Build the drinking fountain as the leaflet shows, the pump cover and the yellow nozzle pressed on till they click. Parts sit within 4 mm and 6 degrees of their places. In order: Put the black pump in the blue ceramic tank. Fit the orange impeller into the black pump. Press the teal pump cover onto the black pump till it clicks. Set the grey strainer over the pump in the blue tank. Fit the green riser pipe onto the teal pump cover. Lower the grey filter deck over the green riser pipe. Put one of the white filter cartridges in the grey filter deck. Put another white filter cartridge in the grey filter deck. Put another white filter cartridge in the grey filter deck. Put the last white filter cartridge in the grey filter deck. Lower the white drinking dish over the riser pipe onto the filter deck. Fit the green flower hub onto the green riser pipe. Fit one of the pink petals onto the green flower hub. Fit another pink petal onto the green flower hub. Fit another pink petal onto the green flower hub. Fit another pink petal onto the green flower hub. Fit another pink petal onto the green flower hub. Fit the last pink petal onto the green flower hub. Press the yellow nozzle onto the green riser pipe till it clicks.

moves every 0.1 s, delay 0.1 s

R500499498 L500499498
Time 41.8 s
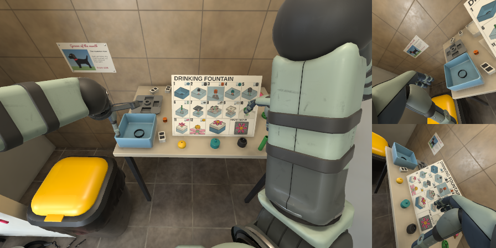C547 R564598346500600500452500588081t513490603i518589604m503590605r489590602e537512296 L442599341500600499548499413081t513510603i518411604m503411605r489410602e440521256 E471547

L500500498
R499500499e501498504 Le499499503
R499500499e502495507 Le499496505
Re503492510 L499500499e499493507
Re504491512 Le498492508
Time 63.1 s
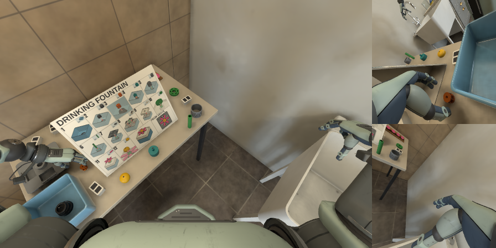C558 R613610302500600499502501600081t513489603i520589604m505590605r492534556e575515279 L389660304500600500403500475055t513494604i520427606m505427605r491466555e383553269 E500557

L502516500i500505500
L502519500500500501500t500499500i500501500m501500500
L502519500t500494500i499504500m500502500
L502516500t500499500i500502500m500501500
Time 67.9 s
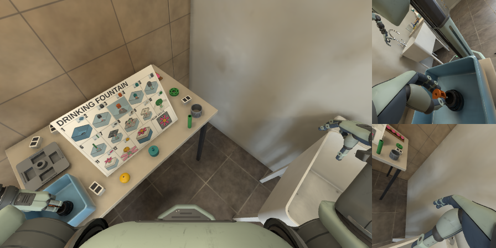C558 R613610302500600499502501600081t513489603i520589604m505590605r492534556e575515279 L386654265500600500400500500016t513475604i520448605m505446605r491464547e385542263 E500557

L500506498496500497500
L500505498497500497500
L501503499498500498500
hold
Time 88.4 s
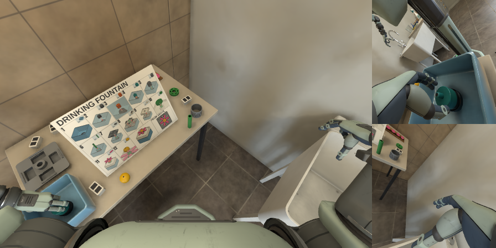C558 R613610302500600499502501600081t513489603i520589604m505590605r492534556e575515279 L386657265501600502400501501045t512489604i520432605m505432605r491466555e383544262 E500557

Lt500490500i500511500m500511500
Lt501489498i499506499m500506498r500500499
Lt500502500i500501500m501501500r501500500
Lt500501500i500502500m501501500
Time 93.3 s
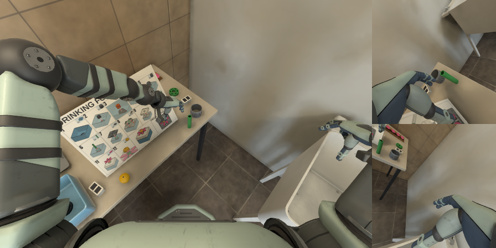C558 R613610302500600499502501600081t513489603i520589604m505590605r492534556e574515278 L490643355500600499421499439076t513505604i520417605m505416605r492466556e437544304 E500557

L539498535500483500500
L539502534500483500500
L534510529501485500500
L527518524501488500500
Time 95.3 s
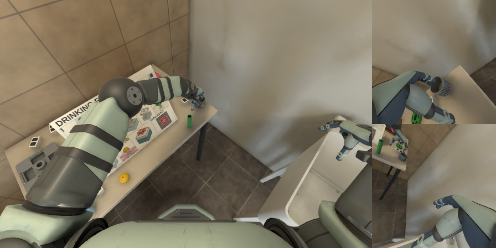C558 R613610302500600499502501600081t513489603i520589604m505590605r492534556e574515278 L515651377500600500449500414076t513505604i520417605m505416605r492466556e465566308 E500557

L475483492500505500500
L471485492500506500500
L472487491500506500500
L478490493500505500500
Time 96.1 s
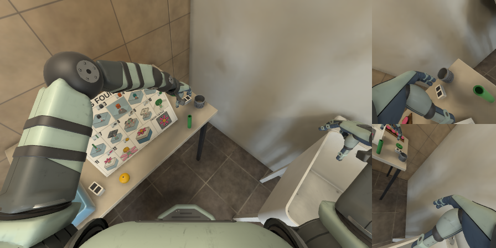C558 R613610302500600499502501600081t513489603i520589604m505590605r492534556e574515278 L499642373500600500439500421076t513505604i520417605m505416605r492466556e449551308 E500557

L499499499
B501500499
B507501490
B518502473
B529503456
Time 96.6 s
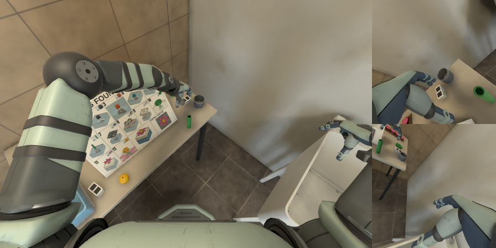C558 R613610302500600500502500600081t513489603i520589604m505590605r492534556e574515279 L499642373500600500439500421076t513505604i520417605m505416605r492466556e449551308 E500557

B537503445
B540503441
B537503446
B529502457
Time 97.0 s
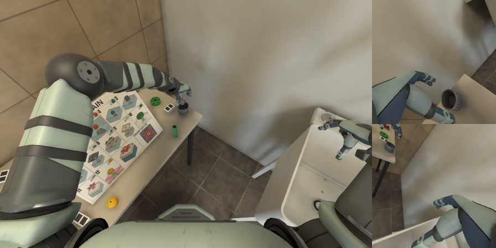C558 R613610302500600499502501600081t513489603i520589604m505590605r492534556e574515278 L499642373500600500439500421076t513505604i520417605m505416605r492466556e449552307 E500557

B517501474
hold
hold
hold
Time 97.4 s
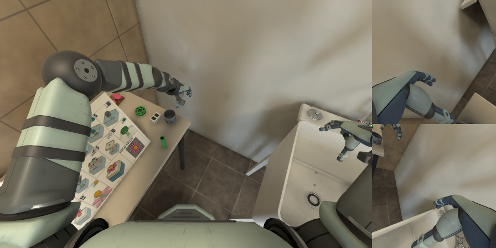C558 R613610300500600499502501600081t513489603i520589604m505590605r492534556e574514276 L499642371500600500439499421076t513505604i520417605m505416605r492466556e448550306 E500557

hold
hold
hold
hold
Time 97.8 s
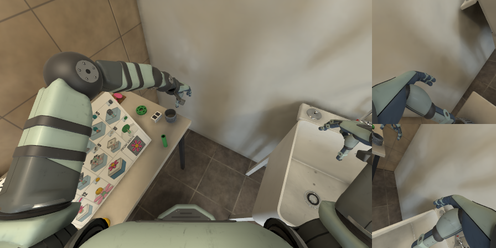C558 R613610302500600499502501600081t513489603i520589604m505590605r492534556e574515278 L499642373500600500439500421076t513505604i520417605m505416605r492466556e449551308 E500557

hold
hold
hold
L489506497500502500500
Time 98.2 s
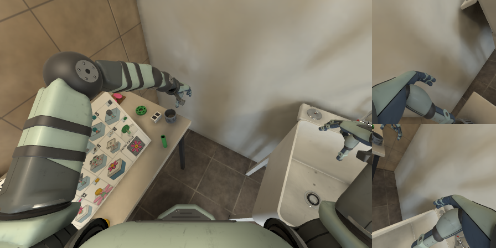C558 R613610302500600499502501600081t513489603i520589604m505590605r492534556e574515278 L499642373500600500439500421076t513505604i520417605m505416605r492466556e449551308 E500557

L479514494500505500500
L471520492500507500500
L467521491500507500500
L470519491500506500500
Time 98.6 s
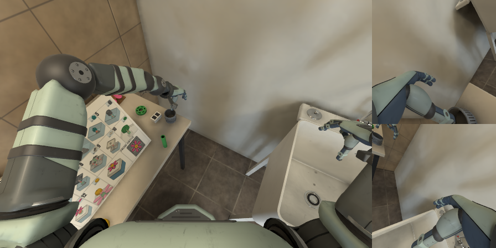C558 R613610302500600499502501600081t513489603i520589604m505590605r492534556e574515278 L491647371500600500434500425076t513505604i520417605m505416605r492466556e443553308 E500557

L478513494500505500500
L489507496
hold
L499499499
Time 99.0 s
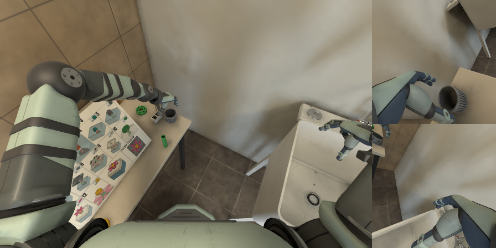C558 R613610302500600499502501600081t513489603i520589604m505590605r492534556e574515278 L482653369500600500429500430076t513505604i520417605m505416605r492466556e438556308 E500557

L499499499
L499501499
L500511499
L500521500501500501500
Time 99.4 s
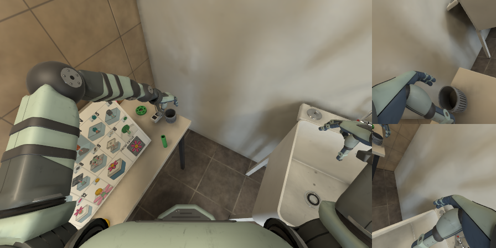C558 R613610302500600499502501600081t513489603i520589604m505590605r492534556e574515278 L482654369500600500429500430076t513505604i520417605m505416605r492466556e437556308 E500557

L499524500
L499522499
L499513498
hold
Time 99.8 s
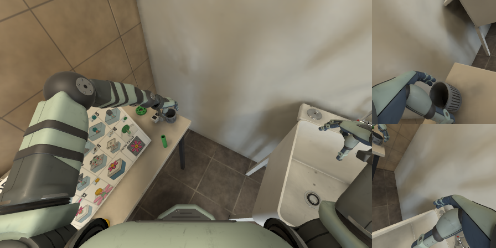C558 R613610302500600499502501600081t513489603i520589604m505590605r492534556e574515278 L482664369499600500429499430076t513505604i520417605m505416605r492466556e439564310 E500557

hold
Lt500498500i500503500m500502500
Lt500494500i500506500m500505500
Lt500491500i500509500m500509500
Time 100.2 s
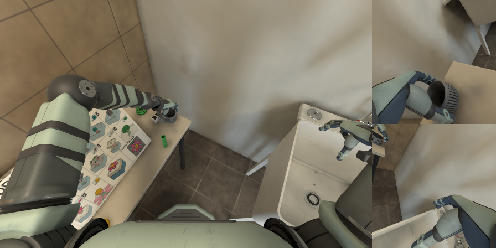C558 R613610302500600499502501600081t513489603i520589604m505590605r492534556e574515278 L482665369499600501429499430074t513504604i520419605m505417605r492466556e439565310 E500557

Lt500490500i500506500m500510500
Lt500495500i500506500m500505500
Li500501500m500501500
Lt500492500i500505500m500503500r500500499
Lt501483499i499508500m500507499r500500497
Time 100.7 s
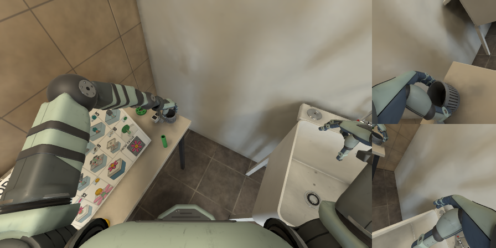C558 R613610302500600499502501600081t513489603i520589604m505590605r492534556e574515278 L482665369499600501429499430057t513496604i520426605m505426605r492466556e439565310 E500557

L500498499t501477498i499512500m500511499
L499489499500501499500
L499477499t501478497i499514499m500512498r500500498
L498465499500505499500r500500498
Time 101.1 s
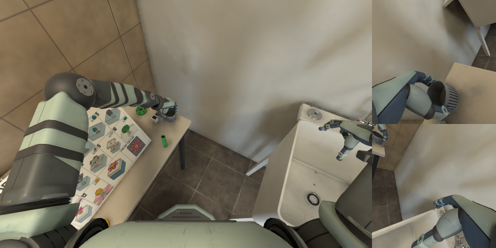C558 R613610302500600499502501600081t513489603i520589604m505590605r492534556e574515278 L482661369499600501428500430053t513493605i520427605m505427605r492466553e439564309 E500557

L499457498499510499500i499513499m500511498r500500498
L499451499499514500500r500500498
L499449499500516500500t502479497i499511499m500509498r500500498
L499448499500517500500t502481498i499510499m500508499r500500498
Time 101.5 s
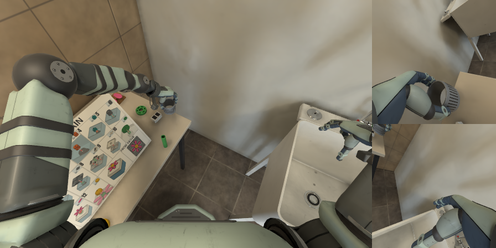C558 R613610302500600499502501600081t513489603i520589604m505590605r492534556e574515278 L482642369500600500418500443053t512493605i520428605m505428605r492466550e436551307 E500557

L499447499500517500500t501484499i499509500m500507499r500499498
L499448499500517500500t501486499i499508500m500506499
L499448498500517500500t501488500i499507500m500505500
L499448498499517500500r500499499
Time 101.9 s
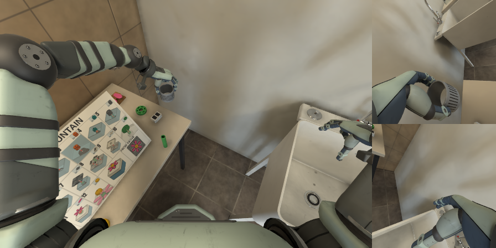C558 R613610302500600499502501600081t513489603i520589604m505590605r492534556e574515278 L482619369500600500406500466054t513494604i520428605m505428605r492465548e435541303 E500557

L499449499499517500500t501485499i499508500m500506499
L500453499500516500500t501480498i499511500m500509499
L500458498500514500500t501477497i499512499m500510498r500499499
L499467498500511500500t501477497
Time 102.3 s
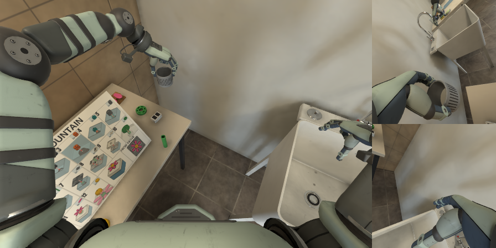C558 R613610302500600499502501600081t513489603i520589604m505590605r492534556e574515278 L482598369500600500400500491054t513494605i520428606m505428605r492465547e435537301 E500557

L499476498500508500500t501477497m500510498
L499488498t501478497
L499496498
Lt501481498i499510500m500508499
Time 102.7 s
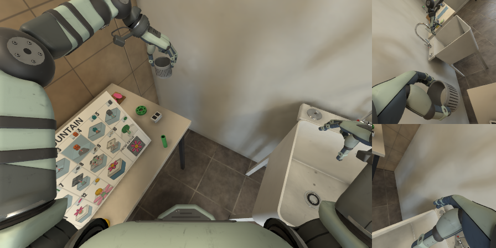C558 R613610302500600499502501600081t513489603i520589604m505590605r492534556e574515278 L482589369500600500400500500053t513494605i520428605m505428605r492464547e436538302 E500557

Lt501482498
Lt501484498i499509499m500507499
hold
L500500498t501482498
Lt501484499i499508500m500506499
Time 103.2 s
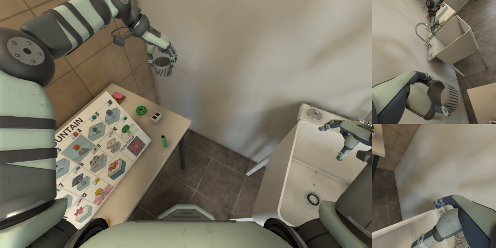C558 R613610302500600499502501600081t513489603i520589604m505590605r492534556e574515278 L482589369500600500400500500054t513494604i520428605m505428605r492464547e436538302 E500557

L500500498t500487499i499507500m500505499
Lt500489500m500504500
Lt500490500i499506500
L499499498
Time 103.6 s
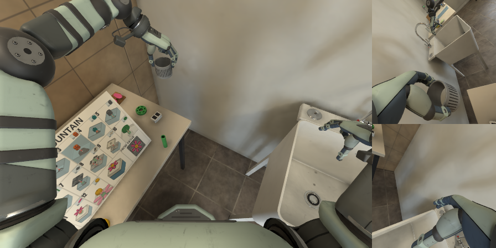C558 R613610302500600499502501600081t513489603i520589604m505590605r492534556e574515278 L482590369500600500400500500054t513494604i520427605m505428605r492464547e436538301 E500557

Lt501486499i499507500m500506499 B497500505
Lt501482499i499509500m500507499 B488498518
Lt501481499i499510500m500508499 B476496536
B466494551
